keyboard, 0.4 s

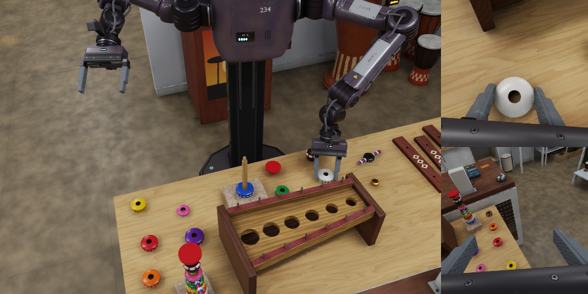R -363 684 943, -9 50 -86, -99 5 13, 110. L 305 1067 932, -7 88 -48, -99 0 15, 54. Base. Camera 1085, -3 70 71, 100 5 0

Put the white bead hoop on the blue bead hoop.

L> a43 r64 s12 e2 x12
